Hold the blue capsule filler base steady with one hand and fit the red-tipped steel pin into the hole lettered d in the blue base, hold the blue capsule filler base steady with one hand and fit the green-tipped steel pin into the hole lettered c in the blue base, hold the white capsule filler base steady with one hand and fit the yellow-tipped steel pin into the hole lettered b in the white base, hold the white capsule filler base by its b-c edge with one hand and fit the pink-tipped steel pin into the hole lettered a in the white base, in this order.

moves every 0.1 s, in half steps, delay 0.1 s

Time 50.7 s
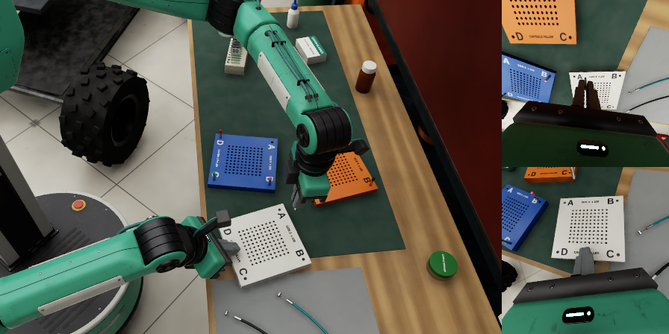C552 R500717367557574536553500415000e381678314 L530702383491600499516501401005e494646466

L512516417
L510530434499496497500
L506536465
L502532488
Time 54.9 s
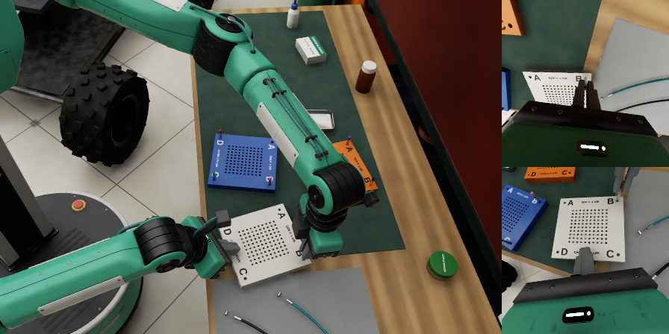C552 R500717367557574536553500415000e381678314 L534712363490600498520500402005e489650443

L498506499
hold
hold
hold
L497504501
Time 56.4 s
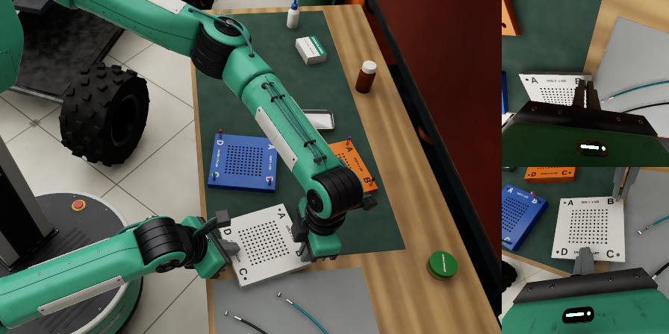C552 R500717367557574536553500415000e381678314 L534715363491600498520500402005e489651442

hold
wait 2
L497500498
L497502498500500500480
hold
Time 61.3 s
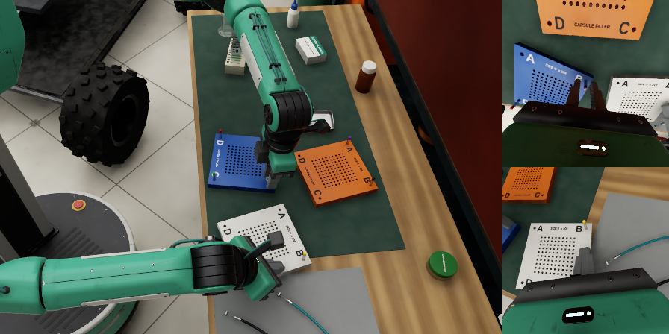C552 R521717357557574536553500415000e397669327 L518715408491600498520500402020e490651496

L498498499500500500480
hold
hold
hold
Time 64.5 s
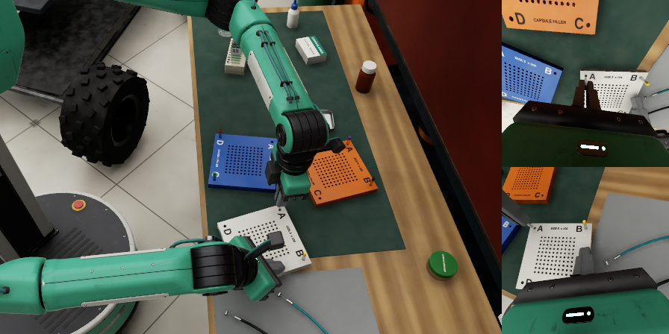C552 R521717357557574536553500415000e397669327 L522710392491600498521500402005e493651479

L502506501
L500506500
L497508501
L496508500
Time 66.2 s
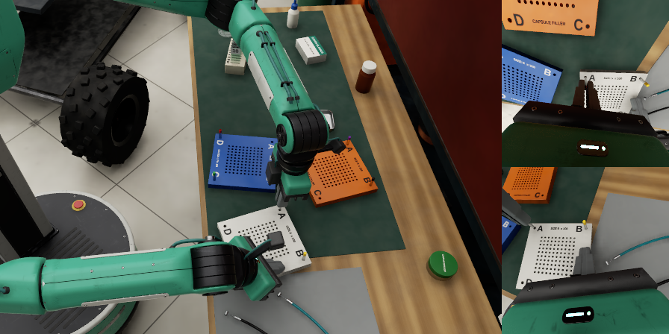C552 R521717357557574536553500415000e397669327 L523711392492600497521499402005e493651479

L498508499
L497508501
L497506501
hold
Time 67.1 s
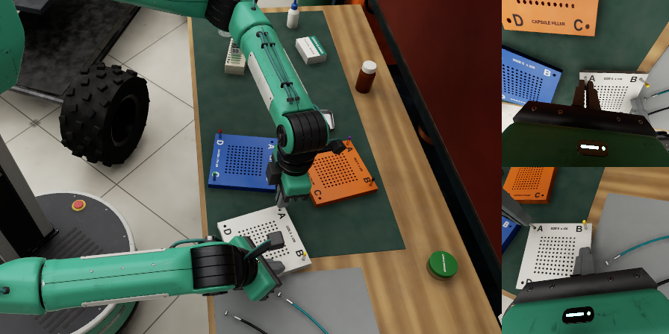C552 R521717357557574536553500415000e397669327 L523711392492600497521499402005e493651479

hold
hold
L500502500
L502504501
L499506502
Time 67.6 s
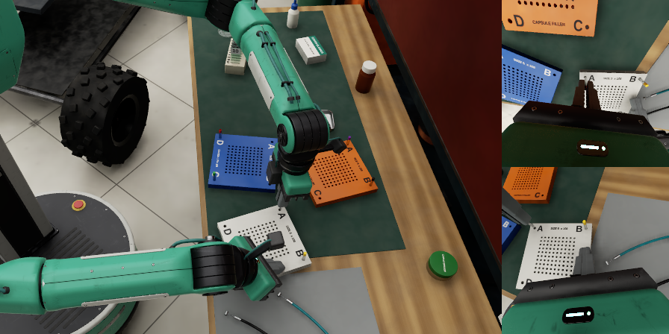C552 R521717357557574536553500415000e397669327 L523711392492600497521499402005e493651479

L497506501
L498508499
L498508499
L498508499
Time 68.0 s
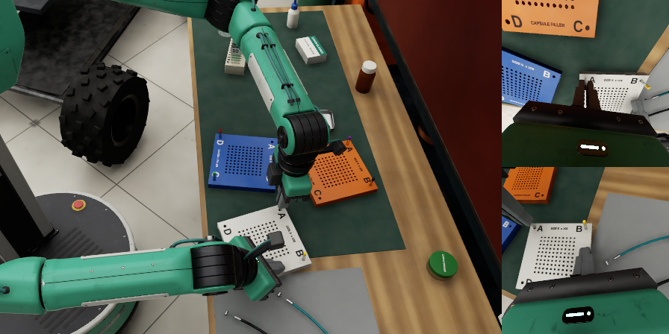C552 R521717357557574536553500415000e397669327 L523712392492600497521499402005e493652479

hold
hold
L497496501
L497488501
L498486499
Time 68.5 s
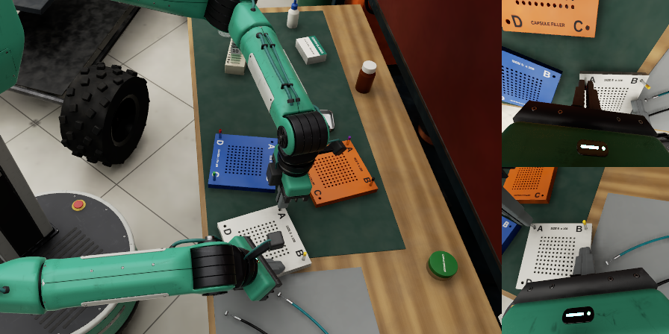C552 R521717357557574536553500415000e397669327 L523712392492600497521499402005e493652479

hold
hold
hold
L494498499
L492500498
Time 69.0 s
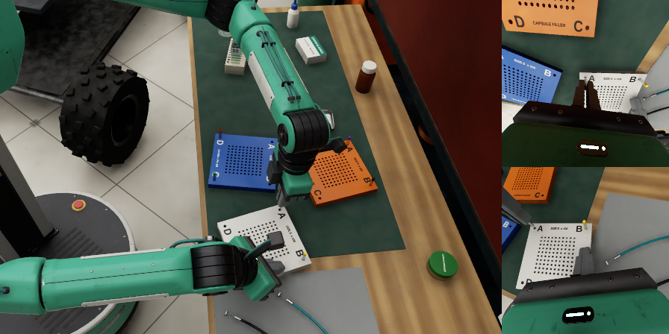C552 R521717357557574536553500415000e397669327 L523711392492600497521499402005e493651479

L494504499
L497506501
L497508501
L498510499
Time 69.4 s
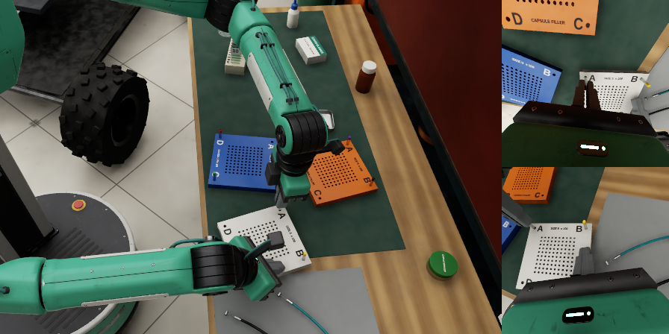C552 R521717357557574536553500415000e397669327 L523712392492600497521499402005e493652479

L498506499
hold
hold
L497502501
L497508501
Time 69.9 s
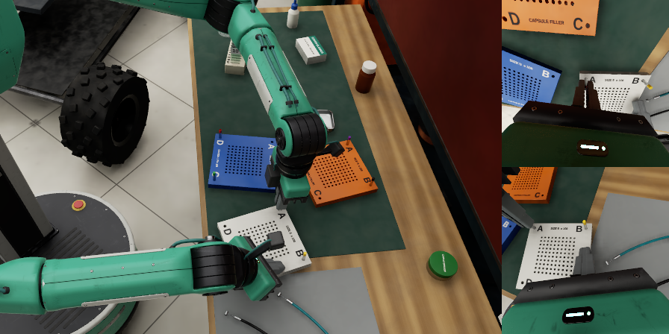C552 R521717357557574536553500415000e397669327 L523713392492600497521499402005e492652479

L498510499e499502493
L498508499e501496494
L498504499e500500496
L498500499498500499500
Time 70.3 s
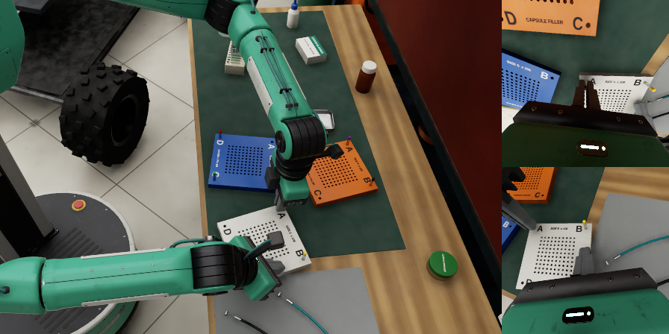C552 R521717357557574536553500415000e397669327 L523715392492600497521499402005e492652479

hold
hold
L498500499500500500525
hold
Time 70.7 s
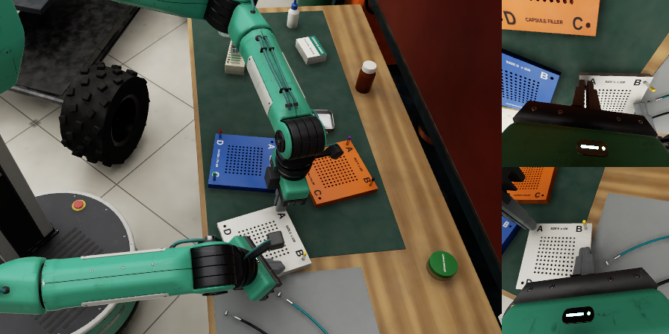C552 R521717357557574536553500415000e397669327 L523715392492600497521499402005e492652479

hold
hold
R496496500 L497486501
R494476499 L497466501
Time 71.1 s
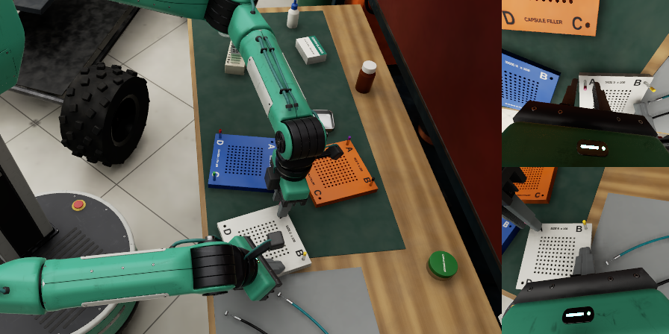C552 R521717357557574536553500415000e397669327 L523716392492600497521499402030e492653479

R489450496499500502540 L491444504500500500510
R475430491 L477426512
R457428482 L468420521
R440434473 L463424525
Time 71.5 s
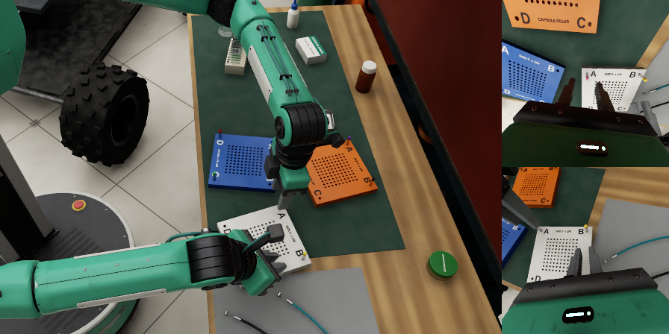C552 R519709356556575535553500415025e395667322 L521705393491600497521498402040e493649482

R430446469 L468438521
R428456468 L476454514
R440466475 L483474509
R457476482 L493490505
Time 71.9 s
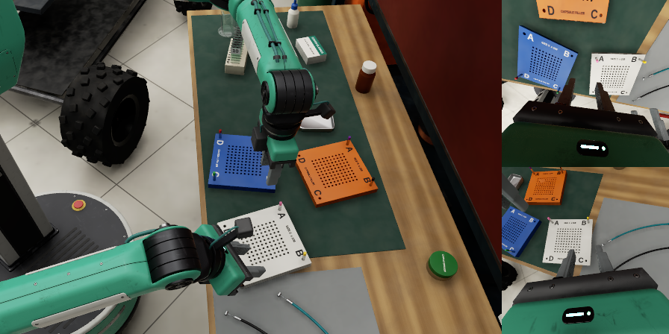C552 R506697350557575535553500415040e384665308 L515692397492600496521498402040e493644488

R474486490
R487494495500500500500
hold
hold
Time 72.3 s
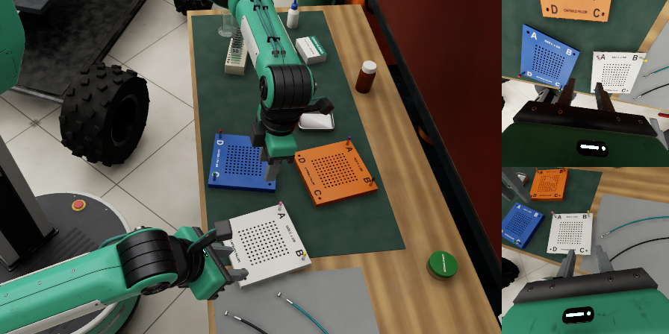C552 R500693347557575535553500415040e379665303 L514691398491600497521499402040e493644489

R497498501
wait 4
L497496501
Le501494498
hold
hold
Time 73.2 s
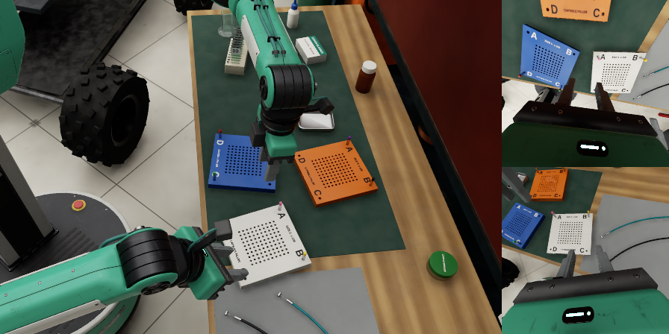C552 R500693347557574535553500415040e379665303 L514691398491600497521498402040e493643489

hold
hold
hold
hold
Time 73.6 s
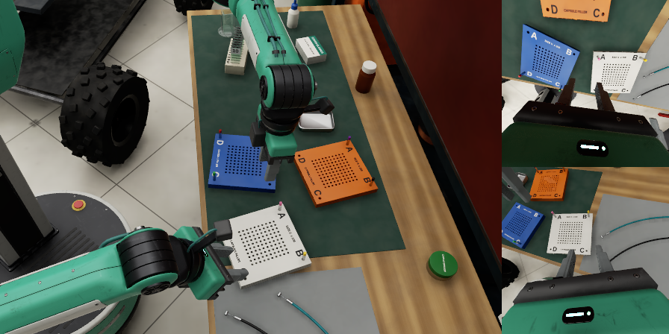C552 R500693347557575535553500415040e379665303 L514691398491600497521499402040e493643489

hold
hold
hold
hold
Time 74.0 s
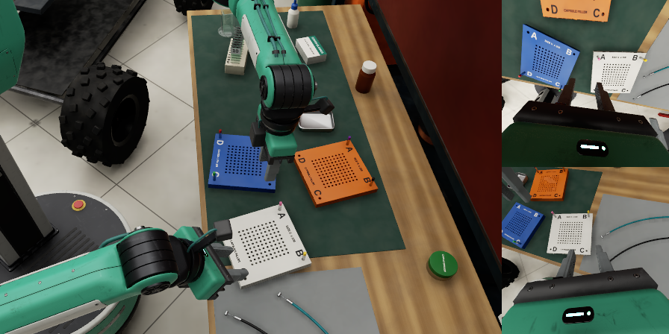C552 R500693347557575535553500415040e379665303 L514691398491600497521499402040e493643489

done
